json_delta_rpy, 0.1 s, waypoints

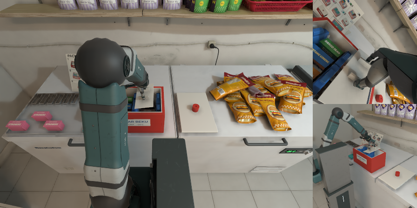R 14 -539 258, -8 0 -100, 0 -100 0, 43, tips 15 7 125, 15 87 126, 6 45 63. Base. Head -90 48. Camera -59 94 865, 0 -67 -74, -100 0 0

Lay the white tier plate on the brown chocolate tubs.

{"arm": {"position": {"x": -6.5, "y": 0.1, "z": -28.9}, "rotation": {"roll": 0.0, "pitch": -0.6, "yaw": 0.1}, "grip": 0.29, "thumb": {"thumb_x": 0.1, "thumb_y": 16.5, "thumb_z": -1.2}, "index": {"index_x": 1.0, "index_y": -15.7, "index_z": -0.9}, "middle": {"middle_x": 0.0, "middle_y": -1.0, "middle_z": 1.2}}, "base": {"forward": -1.0, "left": 0.0, "turn_left": 0.0}, "head": {"pan": 0.4, "tilt": 0.0}}
